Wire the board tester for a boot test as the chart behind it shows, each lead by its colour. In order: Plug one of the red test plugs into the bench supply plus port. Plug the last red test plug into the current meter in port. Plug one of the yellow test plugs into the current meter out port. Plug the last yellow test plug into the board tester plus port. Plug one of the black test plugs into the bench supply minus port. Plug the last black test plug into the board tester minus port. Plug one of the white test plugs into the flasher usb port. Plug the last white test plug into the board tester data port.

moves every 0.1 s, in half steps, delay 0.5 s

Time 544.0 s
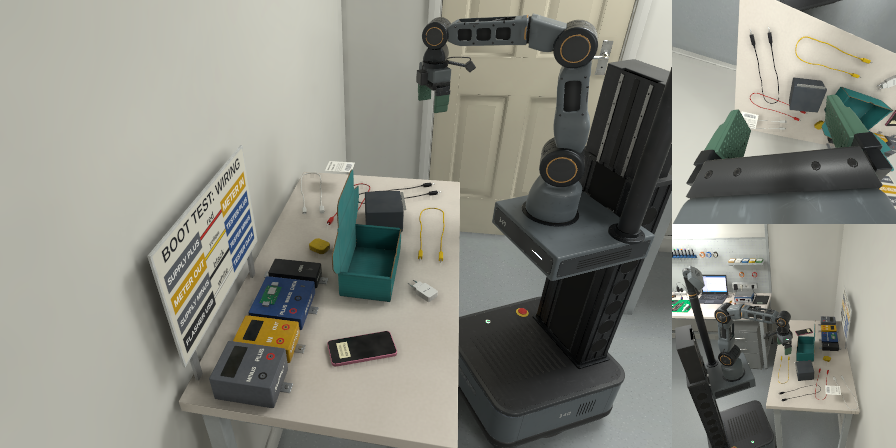C534 R559637587499600501534501406094e640588558

B500500581
B500500579
B500500577
B500500574
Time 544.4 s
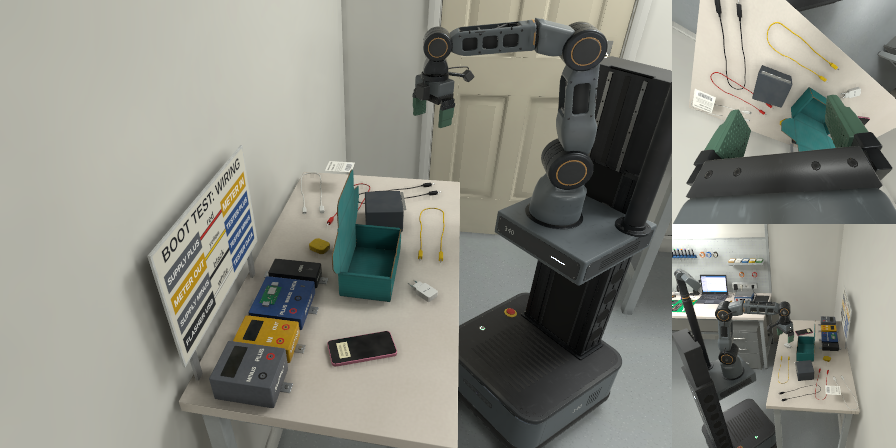C534 R556637560499600500557501418094e641588553

B500500569
B500500565
B500500559
B500500554
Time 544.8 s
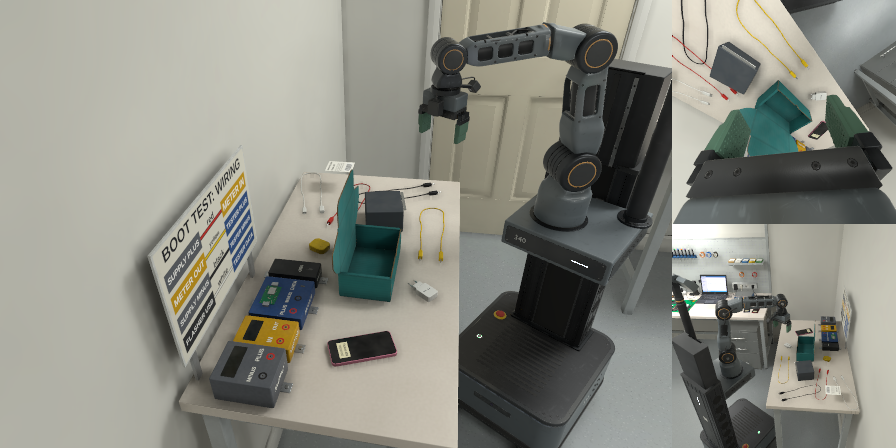C534 R558637538499600500573501432094e643588549

B500500547
B500500542
B500500535
B500500528
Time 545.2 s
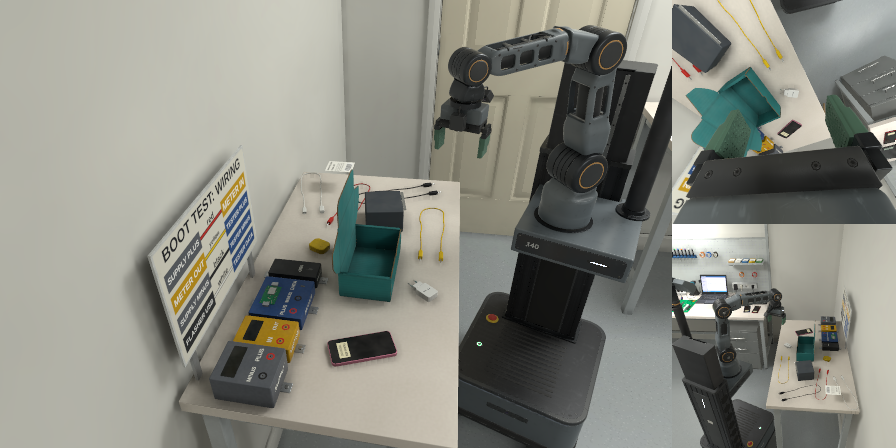C534 R567637515499600500587501451094e647588545

R497500501 B500500521
B500500514
hold
B504500501
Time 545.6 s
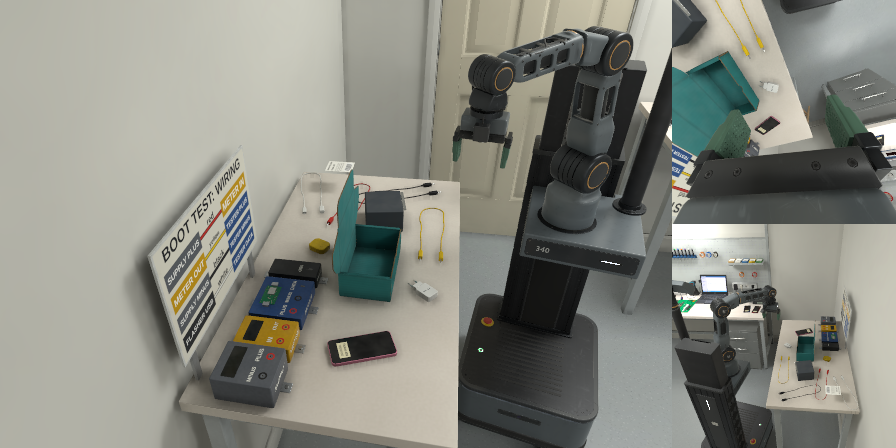C534 R574637502499600500593501463094e649588543

B514500499
B526500499
B538500500
B548500500
